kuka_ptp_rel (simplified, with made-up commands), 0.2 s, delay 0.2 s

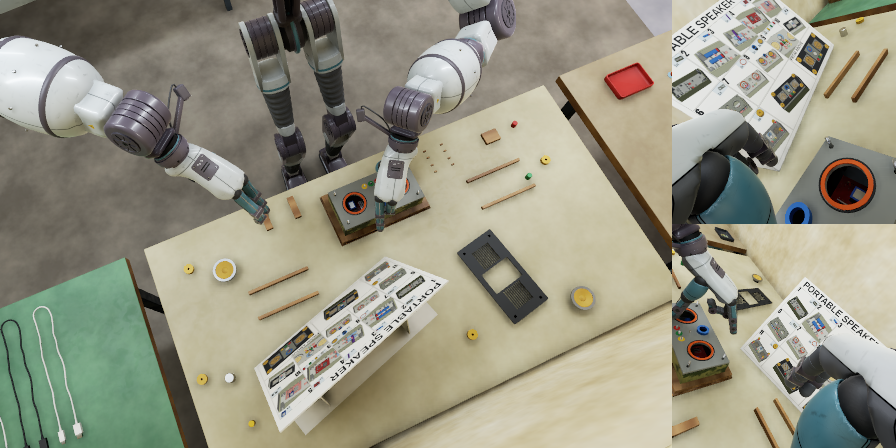R joints 41 93 -42 137 77 -47 16, 439 -316 272, -1 0 -100, 82 57 0, 119, tips 21 -14 152, 30 130 154, 6 130 155. L joints 34 33 -49 124 27 -79 30, 522 4 96, 0 -2 -100, -86 51 -1, 86, tips 22 14 152, 22 -130 153, 9 -55 92. Torso joints 567. Base. Camera 861 -262 1185, -29 12 -95, 41 91 -1

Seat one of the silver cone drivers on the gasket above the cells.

L: PTP_REL {A1 0.86, A2 -0.15, A3 0.43, A4 0.76, A5 0.83, A6 -1.44, A7 0.19}
L: GRIP(85.8)
